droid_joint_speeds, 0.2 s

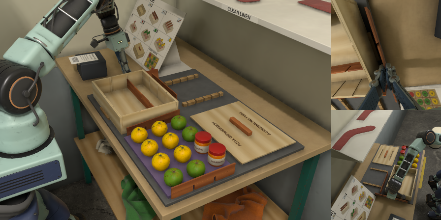R joints -29 62 39 70 -55 67 -102, 490 426 55, 20 -17 -96, 1 99 -17, 3. Torso joints 372. Base. Camera 3 -767 700, 41 74 -54, 87 -49 0

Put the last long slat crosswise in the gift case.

[0.01, -0.12, 0.03, 0.00, 0.08, 0.10, 0.03, 1.00, 0.000, 0.000, 0.000, 0.00]
